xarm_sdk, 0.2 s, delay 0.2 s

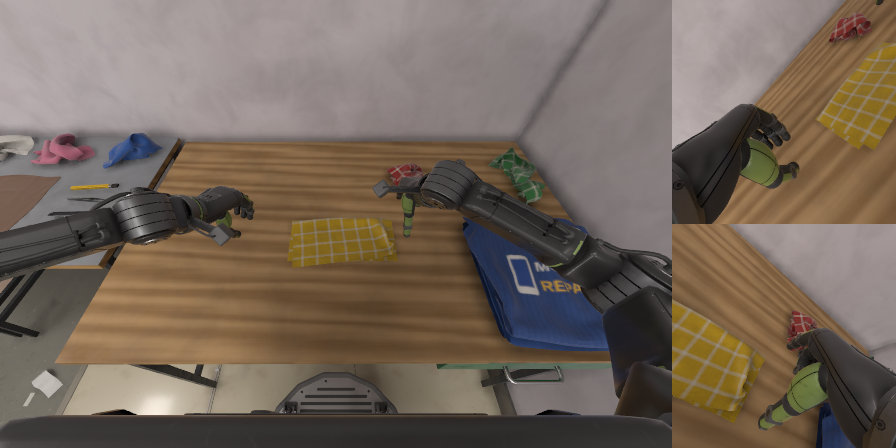R 509 -165 899, 1 0 -100, 100 0 1, 72, tips 15 -13 123, 15 105 124, 6 44 74, -10 40 69, -21 38 63. L 457 214 922, 17 -5 -98, -93 33 -18, 32, tips 15 -23 125, 21 -71 125, 4 -70 125, -13 -71 121, -27 -72 109. Base. Head 0 52. Camera 98 1 1384, 61 0 -79, 0 -100 0
right.set_servo_cartesian([508.9, -164.8, 898.7, 179.5, 0.2, 90.0])
right.set_gripper_position(638)
right.move_thumb(14.8, -12.6, 122.9)
right.move_index(15.4, 105.2, 123.6)
right.move_middle(6.3, 43.6, 74.3)
right.move_ring(-10.1, 39.9, 69.1)
right.move_little(-21.0, 38.3, 62.7)
left.set_servo_cartesian([456.9, 214.5, 922.0, -169.8, 0.7, -109.5])
left.set_gripper_position(287)
left.move_thumb(15.0, -22.9, 124.5)
left.move_index(21.0, -70.6, 125.2)
left.move_middle(4.2, -70.0, 125.0)
left.move_ring(-12.7, -70.9, 121.5)
left.move_little(-27.4, -72.5, 109.1)
base.move(0.0, 0.0, 0.0)
head.move(0.0, 52.1)

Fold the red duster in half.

right.set_servo_cartesian([509.9, -165.6, 898.7, 179.5, 0.2, 89.8])
right.set_gripper_position(584)
right.move_thumb(14.8, -6.2, 124.3)
right.move_index(14.9, 95.7, 125.0)
right.move_middle(6.4, 43.1, 75.2)
right.move_ring(-10.0, 39.8, 66.3)
right.move_little(-20.9, 38.9, 59.9)
left.set_servo_cartesian([456.8, 214.7, 922.0, -169.7, 0.7, -109.5])
left.move_thumb(14.9, -23.0, 124.5)
left.move_index(20.8, -70.9, 125.3)
left.move_middle(4.2, -70.1, 125.0)
left.move_little(-27.9, -72.1, 109.8)
base.move(-0.1, 0.1, 0.0)
